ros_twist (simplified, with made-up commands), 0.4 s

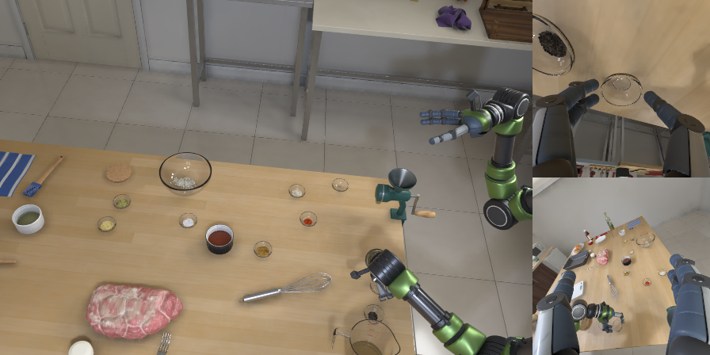R 528 -231 483, 88 37 -30, 28 -91 -30, 126, tips 0 -75 146, 12 74 147, -12 74 147. L 509 -11 33, -21 -15 -97, 60 -80 0, 63, tips 0 41 146, 12 -39 147, -12 -39 147. Base. Camera 545 925 1412, 24 -63 -74, -91 -41 5

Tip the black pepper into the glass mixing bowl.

right_twist: {linear: {x: -0.001, y: 0.003, z: -0.005}, angular: {x: 0.00, y: 0.00, z: 0.00}}
right_gripper: {position: 0.126}
right_thumb: {thumb_x: 0.000, thumb_y: 0.010, thumb_z: 0.000}
right_index: {index_x: 0.000, index_y: -0.010, index_z: 0.000}
right_middle: {middle_x: 0.000, middle_y: -0.010, middle_z: 0.000}
left_twist: {linear: {x: 0.000, y: 0.000, z: -0.006}, angular: {x: 0.00, y: 0.00, z: 0.00}}
left_gripper: {position: 0.049}
left_thumb: {thumb_x: 0.000, thumb_y: -0.015, thumb_z: 0.000}
left_index: {index_x: 0.000, index_y: 0.013, index_z: 0.000}
left_middle: {middle_x: 0.000, middle_y: 0.014, middle_z: 0.000}
cmd_vel: {linear: {x: 0.000, y: 0.000}, angular: {z: 0.000}}
